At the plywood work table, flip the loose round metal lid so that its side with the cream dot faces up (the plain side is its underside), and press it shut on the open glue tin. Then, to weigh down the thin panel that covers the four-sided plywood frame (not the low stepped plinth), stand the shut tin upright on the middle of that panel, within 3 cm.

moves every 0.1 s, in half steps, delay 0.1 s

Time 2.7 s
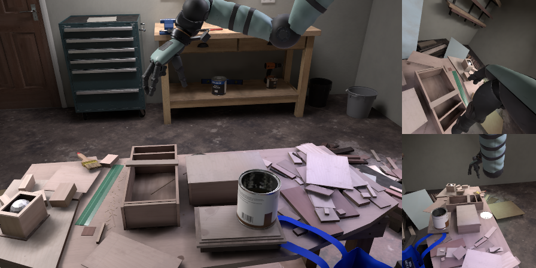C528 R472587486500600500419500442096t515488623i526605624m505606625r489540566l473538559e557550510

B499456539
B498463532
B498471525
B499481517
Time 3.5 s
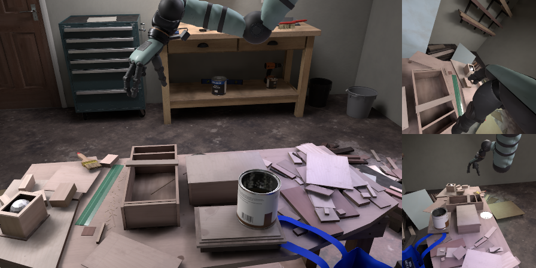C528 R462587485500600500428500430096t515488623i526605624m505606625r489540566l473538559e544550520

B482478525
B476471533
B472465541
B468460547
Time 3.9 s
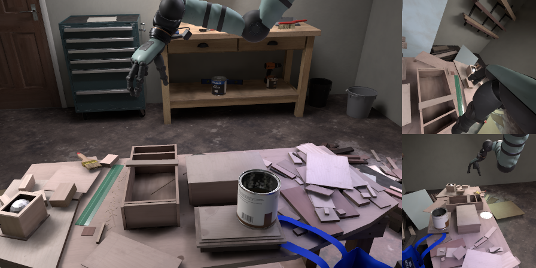C528 R464587487500600500434500425096t515488623i526605624m505606625r489540566l473538559e543550530

B464455552
B461451556
B459448559
B458447561
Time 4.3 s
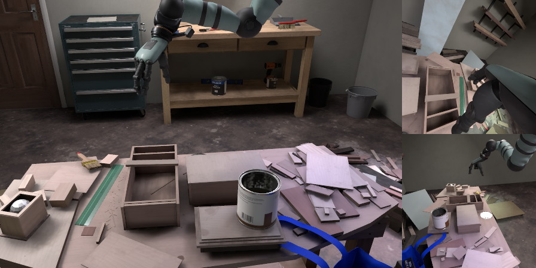C528 R467587492500600500447500415096t515488623i526605624m505606625r489540566l473538559e537550548

B458447562
B459448561
B460449559
B462452555
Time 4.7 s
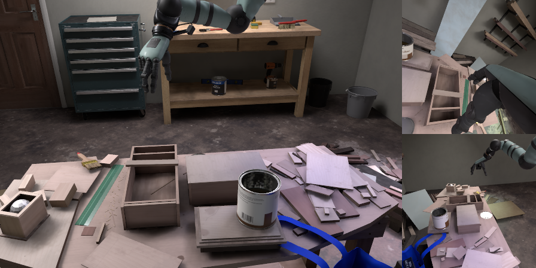C528 R469587498500600500466500406096t515488623i526605624m505606625r489540566l473538559e528550565

B465456551
B469461545
B473467539
B478473532
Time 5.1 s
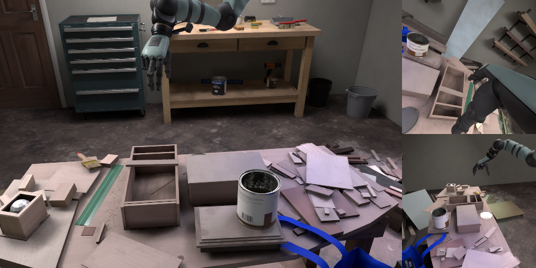C528 R470587502500600500478500402096t515488623i526605624m505606625r489540566l473538559e519550577

B483480525
B489487516
B495494507
hold
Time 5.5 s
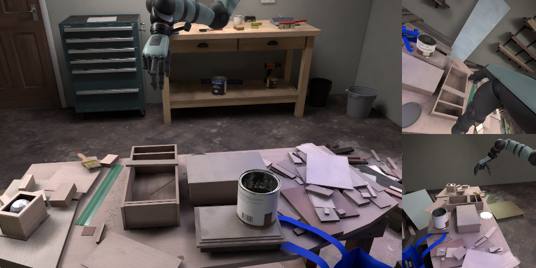C528 R470587504500600500485500401096t515488623i526605624m505606625r489540566l473538559e515550581

hold
hold
hold
R510494507490508506500t500501500i500499500m500499500
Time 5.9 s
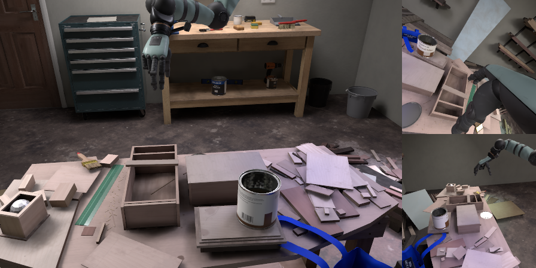C528 R471587503500600500485500401096t515488623i526605624m505606625r489540566l473538559e515550581

R523486518480516513500t500504501i500496501m500496500
R538482532474524516500t500507501i499493501m500492500
R542472536468532515500t500509501i499491501m500490500
R552468543468534511500t500510500i499490500m500489500
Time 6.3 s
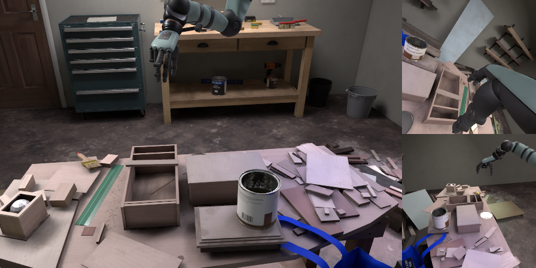C528 R477582508488598483469480407088t515495624i525597626m505598625r489540566l473538559e536562594

R554462544471532510500t500511500i499490500m500489500
R556462545473530509500t500511500i499490500m500489500
R556462545477526506500t500511500i499490500m500490500
R552464543481524506500t500511500i499490500m500490500
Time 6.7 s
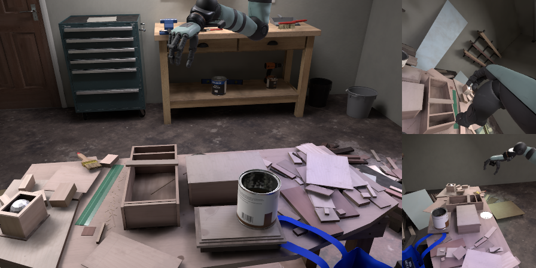C528 R489574517477592468452460422061t515509624i524584626m505584625r489540566l473538559e563567610

R544468537486518506500t500511500i499490500m500489500
R536478531489512504500t500510500i499489500m500489500
R516486517495506502500t500508500i499494500m500495500
R505496504t500502500i500496500m500496500
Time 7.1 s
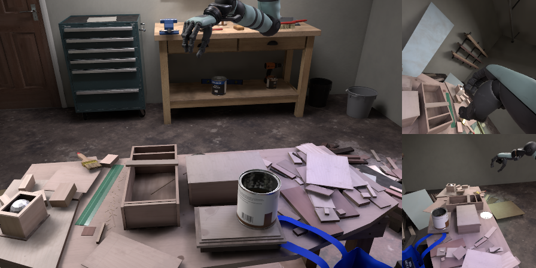C528 R496568523471588463445453431036t515521624i523572626m505572625r489540566l473538559e573565622

Rt500503500
Rt500503499i500496499m500497499r500500499
R500502500t500501500i500499500m500499500r500501500
R500506500
R500514500i500501500e500514500
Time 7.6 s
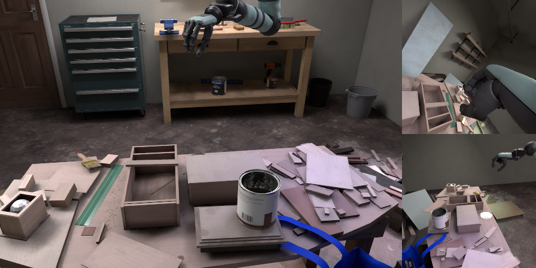C528 R496569523471588463446453430031t515523624i522569626m505570625r489540566l473538559e573565622

R500522500e498526499
R500528500t500501500r500499500e498532499
R500532500e500536500
R500542500e500540500
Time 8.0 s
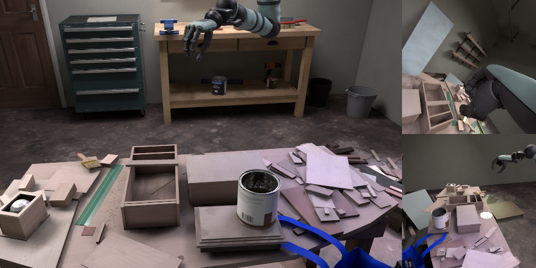C528 R496575523471588463446453430031t515523624i523570625m505570625r489540566l473538559e573571622

R500550500e501542503
R500552500e503540504
R500544500e501540503
R500538500e500540500
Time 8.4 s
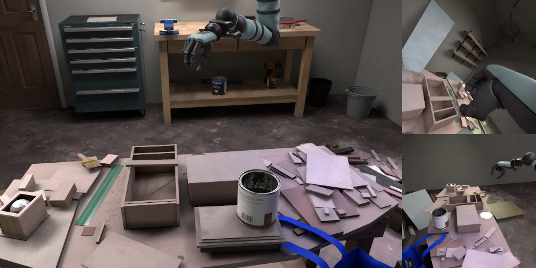C528 R496585523471588463446453430031t515524624i523570625m505570625r489540566l473538559e574581622

R500538500e500540500
R500540500e500540500
R500538500e500540500
R500540500e500540500
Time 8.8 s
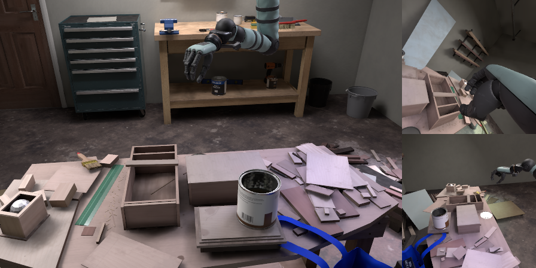C528 R496595523471588463446453430031t515524624i523570625m505570625r489540566l473538559e574589622

R500538500e500540500
R500540500e500540500
R500540500e500540500
R500540500e500540500
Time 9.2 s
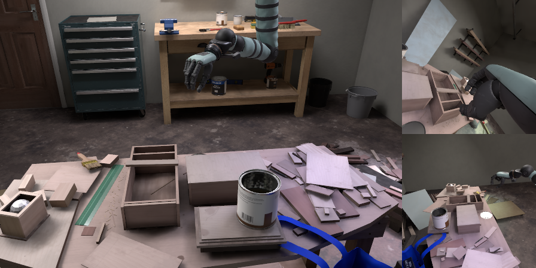C528 R496604523471588463446453430031t515524624i523570625m505570625r489540566l473538559e574598622

R500538500e498540499
R500540500e500540500
R500540500e500540500
R500538500e500540500
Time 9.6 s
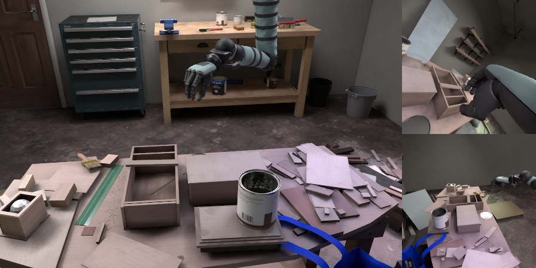C528 R496612523471588463446453430031t515524624i523570625m505570625r489540566l473538559e574607622

R500540500e500540500
R500540500e500540500
R500540500e500540500
R500540500e500540500
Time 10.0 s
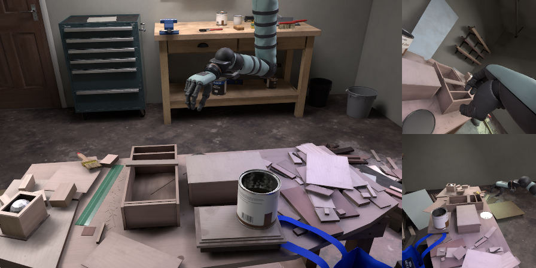C528 R496620523471588463446453430031t515524624i523570625m505570625r489540566l473538559e574616622

R500540500e500540500
R500540500e500540500
R500538500e498540499
R500538500e498540499
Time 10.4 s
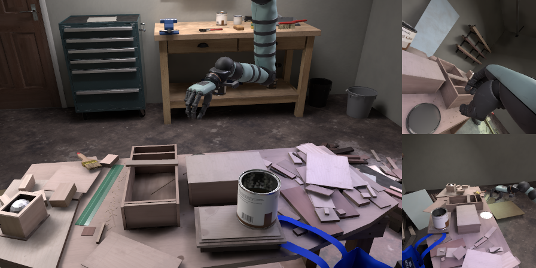C528 R496630523471588463446453430031t515524624i523570625m505570625r489540566l473538559e574625622

R500540500e500540500
R500540500e500540500
R500540500e500540500
R500538500e498540499
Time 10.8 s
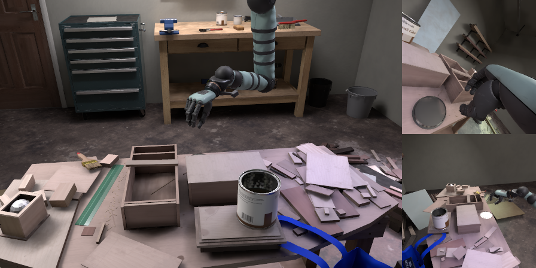C528 R496639523471588463446453430031t515524624i523570625m505570625r489540566l473538559e574634622

R500534500e498540499
R500526500e497540496
R500518500e497528496
R500510500e498512499
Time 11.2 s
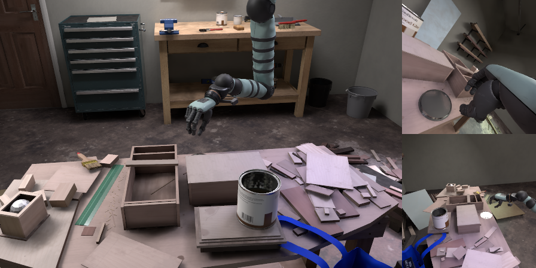C528 R496645523471588463446453430031t515524624i523570625m505570625r489540566l473538559e573642622

hold
hold
hold
R501514480
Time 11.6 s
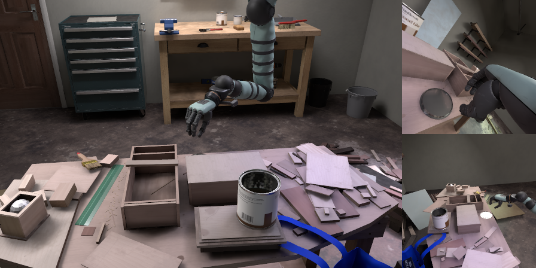C528 R496645523471588463446453430031t515524624i523570625m505570625r489540566l473538559e573642622

R501528461499498502500
R500538445496496503500
R501544438496496503500
R501546443496496503500
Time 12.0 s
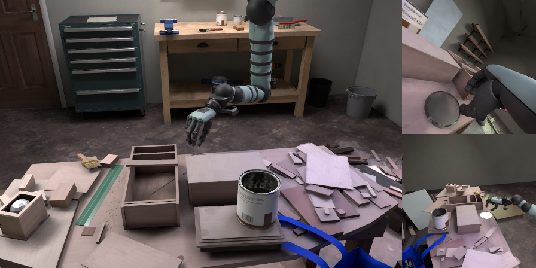C528 R496654510471587461448451430031t515524624i523570625m505570625r489540566l473538559e568643619

R501542456
R502536479500498500500
R500524496
R498512508
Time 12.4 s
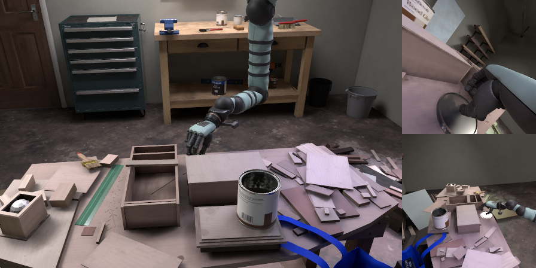C528 R496660506471587460449450430028t516527624i523570625m505570625r489540566l473538559e566643617

R499508515500500500500t499497501
R497506525
R496506536t498493501
R496506540t498492501
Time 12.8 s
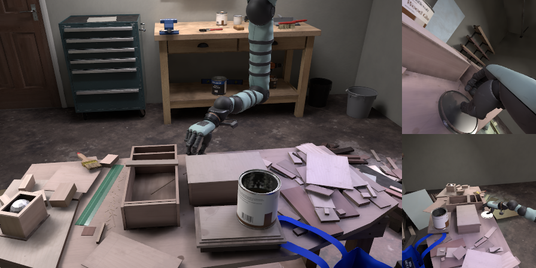C528 R495660511471587459449450430026t516529624i523570625m505570625r489540566l473538559e569643620

R497504538t498491501
R498506532t499490501
R498506526t499489502
hold
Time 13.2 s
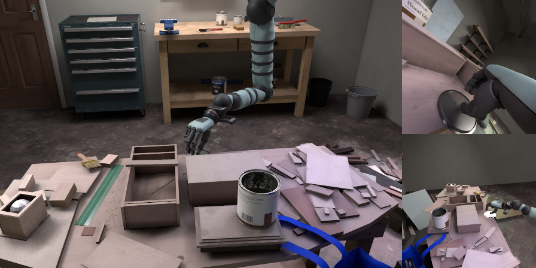C528 R495660517471586459449450430028t516527624i523570625m505570625r489540566l473538559e573642622

Rt498489502
Rt498488501
Rt498487501
R502506505
R501496503t498487501
